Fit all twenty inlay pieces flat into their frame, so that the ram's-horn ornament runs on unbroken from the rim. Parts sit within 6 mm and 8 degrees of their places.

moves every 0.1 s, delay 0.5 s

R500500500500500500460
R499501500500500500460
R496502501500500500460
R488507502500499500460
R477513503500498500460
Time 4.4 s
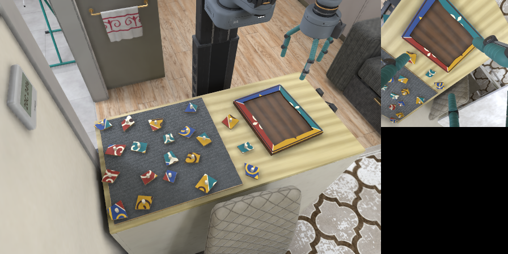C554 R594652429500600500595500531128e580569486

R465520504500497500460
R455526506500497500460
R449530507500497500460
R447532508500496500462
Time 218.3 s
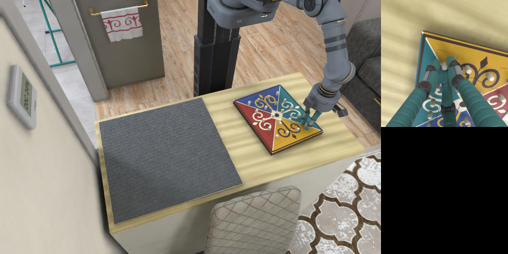C554 R621721416500600500484500401019e605610459

R493460515
R487454527500500500525
R481451539
R478452545501500501519
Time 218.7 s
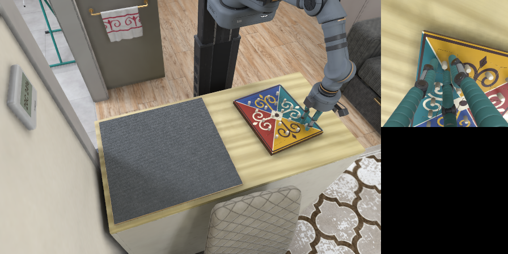C554 R621718416500600500484500401032e605607460

R479459544
R482468537501500501515e491471538
R488480524
R494490513
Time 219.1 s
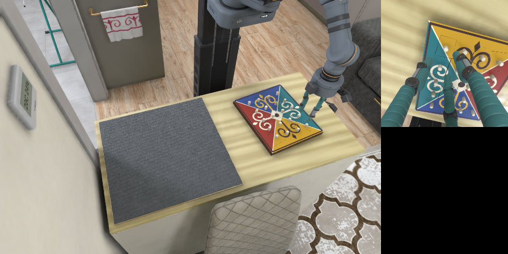C554 R617701424500600499484499401056e601588472

R498498504
hold
hold
R500500501
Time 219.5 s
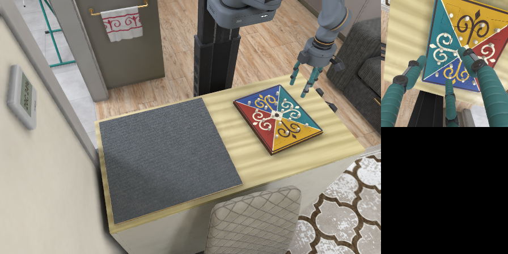C554 R609685441500600498484498401077e596574488

hold
hold
hold
hold
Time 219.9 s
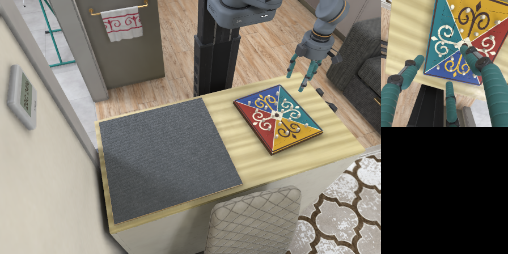C554 R608683443500600499484499401081e596574489

hold
hold
hold
hold
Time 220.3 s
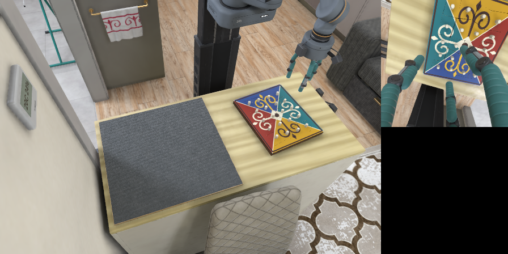C554 R608683443500600499484499401081e596574489

hold
hold
hold
hold
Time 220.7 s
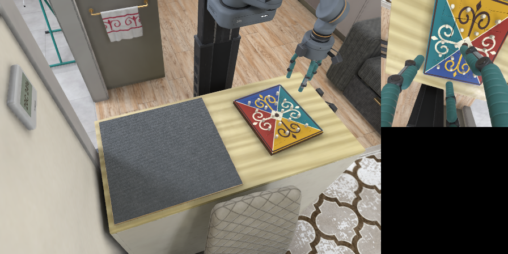C554 R608683443500600499484499401080e596574489

hold
hold
hold
hold
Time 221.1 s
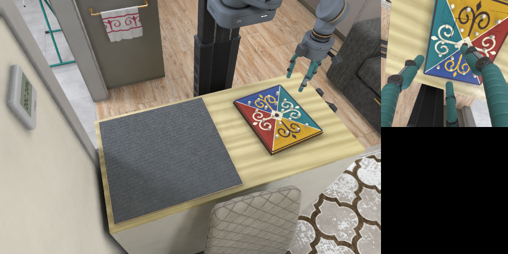C554 R608683443500600499484499401080e596574489

done
